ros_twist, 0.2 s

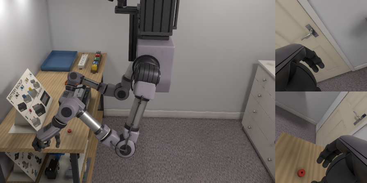R 495 -139 138, 0 0 -100, 35 94 0, 38, tips 15 20 124, 23 74 125, 5 73 125, -11 40 66, -27 38 59. L 469 350 281, -1 0 -100, -96 -26 0, 60, tips 15 -9 124, 24 -84 125, 5 -84 125, -11 -40 66, -27 -37 59. Base. Camera 110 1257 1099, -3 -87 -50, -100 1 4

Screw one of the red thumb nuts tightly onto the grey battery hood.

right_twist: {linear: {x: 0.003, y: 0.105, z: -0.185}, angular: {x: -0.01, y: 0.00, z: 0.83}}
right_gripper: {position: 0.039}
right_thumb: {thumb_x: 0.000, thumb_y: 0.000, thumb_z: 0.000}
right_index: {index_x: 0.000, index_y: 0.000, index_z: 0.000}
right_middle: {middle_x: 0.000, middle_y: 0.000, middle_z: 0.000}
right_ring: {ring_x: 0.000, ring_y: 0.000, ring_z: 0.000}
right_little: {little_x: 0.000, little_y: 0.000, little_z: 0.000}
left_twist: {linear: {x: 0.000, y: 0.000, z: 0.000}, angular: {x: 0.00, y: 0.00, z: 0.00}}
left_gripper: {position: 0.060}
left_thumb: {thumb_x: 0.000, thumb_y: 0.000, thumb_z: 0.000}
left_index: {index_x: 0.000, index_y: 0.000, index_z: 0.000}
left_middle: {middle_x: 0.000, middle_y: 0.000, middle_z: 0.000}
left_ring: {ring_x: 0.000, ring_y: 0.000, ring_z: 0.000}
left_little: {little_x: 0.000, little_y: 0.000, little_z: 0.000}
cmd_vel: {linear: {x: 0.000, y: 0.000}, angular: {z: 0.00}}
